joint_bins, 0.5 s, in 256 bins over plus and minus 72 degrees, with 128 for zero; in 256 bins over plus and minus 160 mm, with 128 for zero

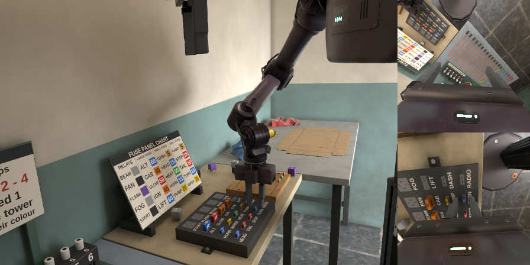R joints 10 43 -53 99 -60 -51 60, 297 -180 64, 0 0 -100, -80 61 0, 26. L joints 132 23 -121 95 -75 37 156, 499 116 515, 0 0 -100, 0 100 0, 110. Torso joints 928. Base. Camera 578 645 498, -14 -96 -24, -99 16 -5

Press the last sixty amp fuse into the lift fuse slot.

115 157 133 141 142 145 119 60 128 128 128 128 128 128 128 255 128 128 128 128
